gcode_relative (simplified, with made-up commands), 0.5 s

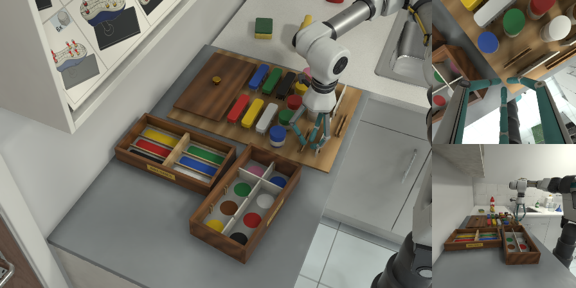R 317 -265 83, 2 1 -100, -96 -27 -2, 15, tips 0 -14 199, 12 7 200, -12 7 199. Base. Camera 301 682 1087, 20 -64 -74, -96 -29 0

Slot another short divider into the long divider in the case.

G91 G1 X-22.8 Y-40.7 Z-8.9 A-0.1 B0.5 C-17.3 S15.4
